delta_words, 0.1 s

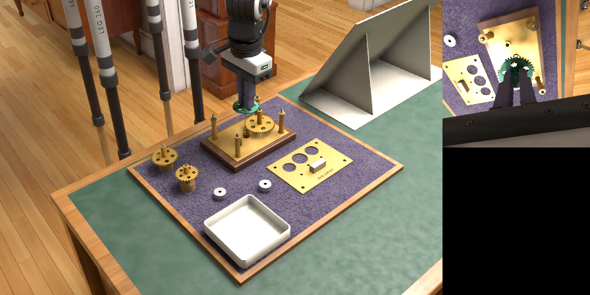R 32 563 861, 0 100 0, -62 0 78, 11. Base. Camera 697, -3 63 78, 100 4 0

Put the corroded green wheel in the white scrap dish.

R up 45 near 8 tipnear 1 close 11
